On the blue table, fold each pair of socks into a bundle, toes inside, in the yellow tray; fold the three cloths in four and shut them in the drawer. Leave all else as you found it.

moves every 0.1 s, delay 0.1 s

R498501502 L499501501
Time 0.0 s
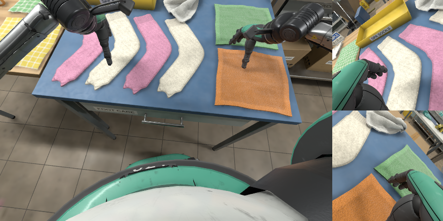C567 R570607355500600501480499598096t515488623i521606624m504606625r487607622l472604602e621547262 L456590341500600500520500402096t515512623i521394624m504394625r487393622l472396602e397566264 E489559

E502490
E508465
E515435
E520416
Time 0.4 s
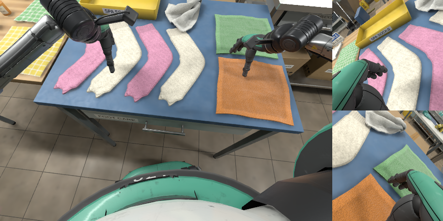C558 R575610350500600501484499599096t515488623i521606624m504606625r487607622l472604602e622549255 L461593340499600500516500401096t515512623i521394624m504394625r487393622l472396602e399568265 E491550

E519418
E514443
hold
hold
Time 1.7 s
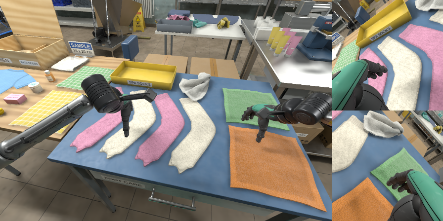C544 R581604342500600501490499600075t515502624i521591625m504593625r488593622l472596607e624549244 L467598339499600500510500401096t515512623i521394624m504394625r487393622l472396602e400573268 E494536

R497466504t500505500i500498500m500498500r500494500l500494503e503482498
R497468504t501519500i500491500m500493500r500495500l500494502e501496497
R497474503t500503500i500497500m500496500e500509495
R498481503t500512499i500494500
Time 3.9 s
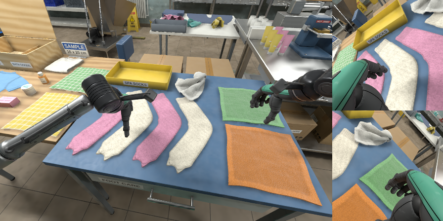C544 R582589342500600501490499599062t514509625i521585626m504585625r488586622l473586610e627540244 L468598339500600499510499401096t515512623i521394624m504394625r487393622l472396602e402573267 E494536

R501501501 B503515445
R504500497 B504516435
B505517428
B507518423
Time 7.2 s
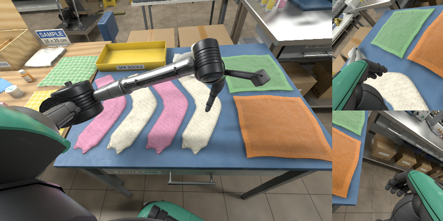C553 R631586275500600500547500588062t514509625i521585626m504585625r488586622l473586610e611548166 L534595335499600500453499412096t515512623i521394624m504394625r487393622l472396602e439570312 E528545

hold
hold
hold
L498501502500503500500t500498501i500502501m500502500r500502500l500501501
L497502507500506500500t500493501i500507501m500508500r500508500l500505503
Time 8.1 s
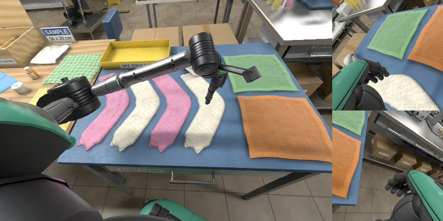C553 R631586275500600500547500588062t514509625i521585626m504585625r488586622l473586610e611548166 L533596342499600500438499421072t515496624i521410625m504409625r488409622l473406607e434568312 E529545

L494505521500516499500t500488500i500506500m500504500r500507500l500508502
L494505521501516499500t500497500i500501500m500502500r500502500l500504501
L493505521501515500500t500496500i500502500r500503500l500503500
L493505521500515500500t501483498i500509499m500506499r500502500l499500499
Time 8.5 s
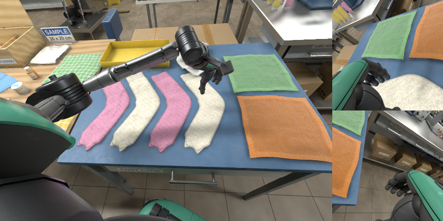C553 R631586275500600500547500588062t514509625i521585626m504585625r488586622l473586610e611548166 L531598352499600500422499438060t515489624i521414626m504414625r488415622l473416611e430565313 E529545

L494505521500515499500t500501500i500502500m500502500l499495499
L494505522500516499500m500502500l499498499
L494504522500516500500i500497500l499497499
L494504521500516500500t500503500l500499499
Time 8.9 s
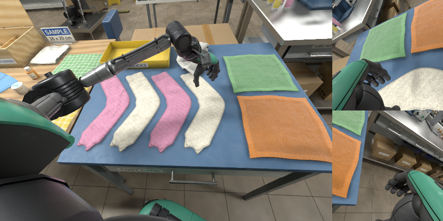C553 R631586275501600500547500588062t514509625i521585626m504585625r488586622l473586610e611548166 L528600363499600499408499461057t515489624i521417625m504417625r488416622l473417611e430564314 E529545

L494505521501515500500
L494505520501515500500
L494504517500514499500
L495503514500512499500
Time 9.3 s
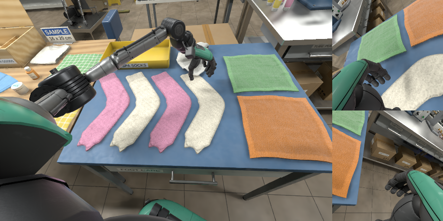C553 R631586275501600500547500588062t514509625i521585626m504585625r488586622l473586610e611548166 L526602371500600499402500479057t515489624i521417625m504417625r488416622l474418611e435563315 E529545

L496503511501508500500
L497503506501505500500
L498501502500503500500
hold
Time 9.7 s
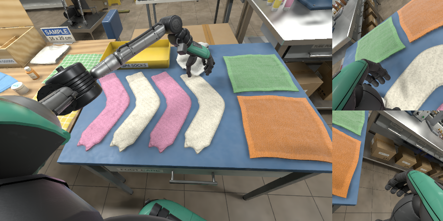C553 R631586275500600500547500588062t514509625i521585626m504585625r488586622l473586610e611548166 L525603375500600499401500489057t515489624i521417625m504417625r488416622l474418611e438562316 E529545

hold
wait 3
L498501498
hold
L498500498
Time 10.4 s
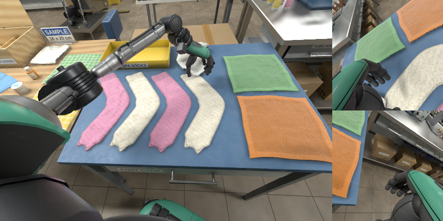C553 R631586275500600500547500588062t514509625i521585626m504585625r488586622l473586610e611548166 L525603374500600499401500488057t515489624i521417625m504417625r488416622l474418611e438562316 E529545

hold
L499500498
hold
R496501497501500501500
R493502499503500504500
R487502502505501509500
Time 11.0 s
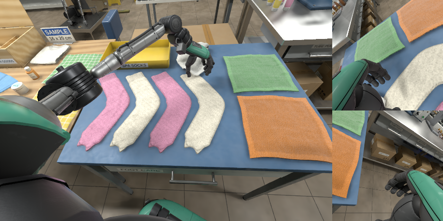C553 R630586276498600502548499588062t514509625i521585626m504585625r488586622l473586610e610548166 L525603374500600499401500488057t515489624i521417625m504417625r488416622l474418611e438562316 E529545

R482502505508503513500
R476502509510505518500
R471500513512506523500e505491505
R469496517515507528500e505493507
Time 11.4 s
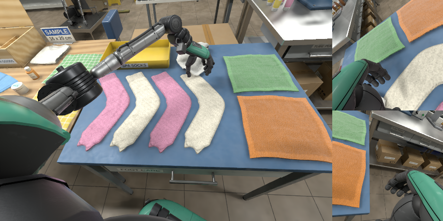C553 R622587280478597514553500585062t515509625i521585626m504585625r488586622l473586610e610551166 L525603374500600499401500488057t515489624i521417625m504417625r488416622l474418611e438562316 E529545

R467491519517509533500e503501507
R467485521517512538500e502506508
R469478523518513543500e502509510
R475472524519515547500e501512511
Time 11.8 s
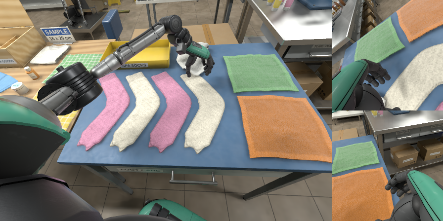C553 R606579294435562544563513576062t515509625i521585626m504585625r488586622l473586610e609554166 L525603374500600499401500488057t515489624i521417625m504417625r488416622l474418611e438562316 E529545

R483468524518517552500e501515513
R491464524517518556500e500518517
R502465524515518560500e499523520
R512470523513519564500e498527524
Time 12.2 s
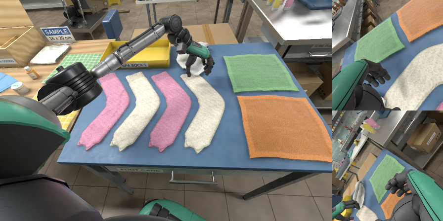C553 R602564305426498567560542568062t515509625i521585626m504585625r488586622l473586610e608560170 L525603374500600499401500488057t515489624i521417625m504417625r488416622l474418611e438562316 E529545

R520481522511519567500e497529526
R524494521509518569500e496528529
R524509520506516570500
R518524521502514571500
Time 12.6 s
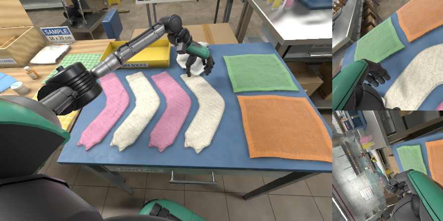C553 R613555316483437576518574565062t515509625i521585626m504585625r488586622l473586610e606571178 L525603374500600499401500488057t515489624i521417625m504417625r488416622l474418611e437562316 E529545

R506536523499512570500
R490545525495510569500
R473550526492508567500
R457550524489506563500e494512544
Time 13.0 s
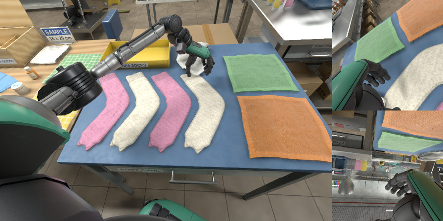C553 R617572326555461574455560566062t515509625i521585626m504585625r488586622l473586610e603579191 L525603374500600499401500488057t515489624i521417625m504417625r488416622l474418611e438562316 E529545

R443547521486504559500e494508545
R432540517483502554500e494504546
R423533511480500548500e493501546
R417525504477498543500e492498545
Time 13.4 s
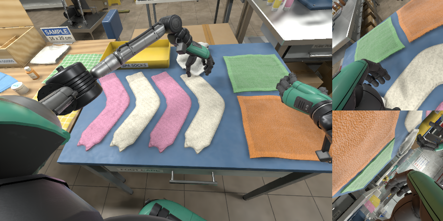C553 R592594335564532570423520561062t515509625i521585626m504585625r488586622l473586610e600582207 L525603374500600499401500488057t515489624i521417625m504417625r488416622l474418611e438562316 E529545

R415518495475496538500e492496544
R417511487474495532500e491494541
R423506480474494526500e491493538
R430502475475494521500e490491534
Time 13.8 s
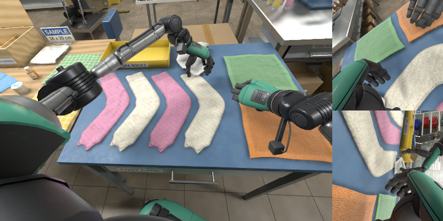C553 R555603332531580551416498554062t515509625i521585626m504585625r488586622l473586610e597580222 L525603374500600499401500488057t515489624i521417625m504417625r488416622l474418611e438562316 E529545

R438500472476494517500e490491531
R447496471478493513500e491491528
R457495471480494510500e491492524
R466495474482495507500e491493520
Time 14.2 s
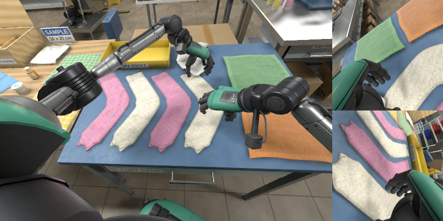C553 R527602318506598518411497546062t515509625i521585626m504585625r488586622l473586610e594576233 L525603374500600499401500488057t515489624i521417625m504417625r488416622l474418611e438562316 E529545

R474495478486495505500e492493517
R481496482489496503500e494495513
R487497486492498502500e495497510
R493499492496499501500
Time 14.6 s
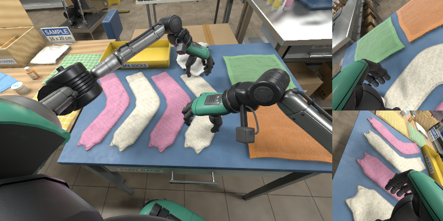C553 R518601309500600501409500542062t515509625i521585626m504585625r488586622l473586610e592574237 L525603374500600499401500488057t515489624i521417625m504417625r488416622l474418611e438562316 E529545

R497500497
hold
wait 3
R500501498
R500500496
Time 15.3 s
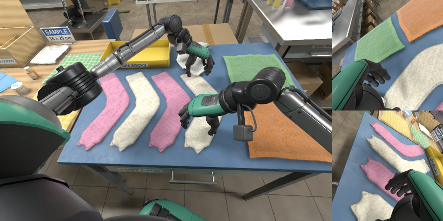C553 R517601309500600500409500541062t515509625i521585626m504585625r488586622l473586610e592574238 L525603374500600499401500488057t515489624i521417625m504417625r488416622l474418611e438562316 E529545

R500500495
hold
hold
R499504499m500499500r500499500l499504499 L499503498
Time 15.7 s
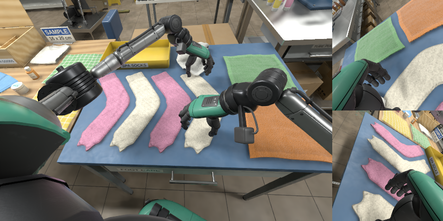C553 R517600308500600500409500541062t515509625i521585626m504585625r488586622l473586610e592574237 L525603374500600499401500488057t515489624i521417625m504417625r488416622l474418611e438562316 E529545

R499507499t501503500i500499500r500496500l499498499 L499505498501499500500
R500511498t501516499i500492500m500496500l499498499 L499509498
R500514498t500501500i500500499m500499500r500498500l500499499 L500511498500499500500
R500517498t501513498i500492499m500494499l500500499 L500514497500499500500
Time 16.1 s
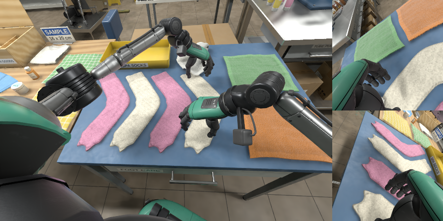C553 R518604308500600500409500541049t515517624i521581625m504583625r488582622l472585609e592576236 L525606374500600500401500487057t515489624i521417625m504417625r488416622l474418611e438563315 E529545

R500518498t500494500i500501500m500499500 L500514497500498500500
R500517498 L499513498
R500514498l500500501 L499511498
R500511498 L500509497
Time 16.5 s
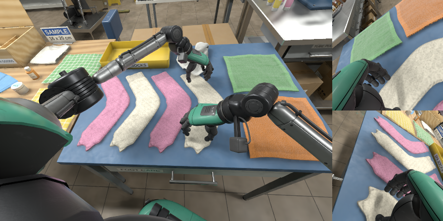C553 R518611307500600500409500541053t515513624i521581625m504581625r488583622l473584609e591578234 L525611374500600500401500486057t515489624i521417625m504417625r488416622l474418611e438565315 E529545

R500507498 L500505498500499500500
R500504498 L499502498
hold
R499501499
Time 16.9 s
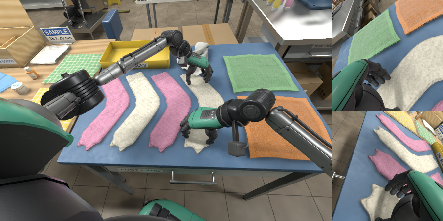C553 R518613307500600500409500541055t515512624i521581625m504582625r488583622l473584610e591578233 L525613374500600500401500485057t515489624i521417625m504417625r488416622l474418611e438566314 E529545

hold
L499500499
R499501499 L499501499
R499503499 L499502498
R500504498 L499503498
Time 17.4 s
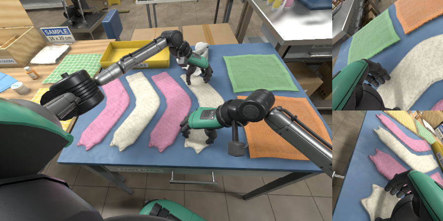C553 R518614307500600500409500541055t515512624i521581625m504582625r488583622l473584610e591579233 L525614374500600500401500485057t515489624i521417625m504417625r488416622l474418611e438566314 E529545

R500503498 L499503498
hold
hold
R499501499
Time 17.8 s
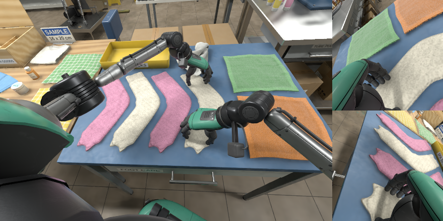C553 R518614307500600500409500541055t515512624i521581625m504582625r488583622l473584610e591579233 L525615374500600500401500485057t515489624i521417625m504417625r488416622l474418611e438566314 E529545

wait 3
Rm500501500
hold
R500502499 L499501499
R500503499 L499502499
R499504498 L499502498
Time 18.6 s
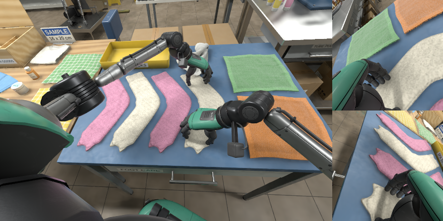C553 R518614307500600500409500541055t515512624i521581625m504582625r488583622l473584610e591579233 L525615374500600500401500485057t515489624i521417625m504417625r488416622l474418611e438566314 E529545

L499503498
R500504499
R500504499
Rt500501500
Li500500501
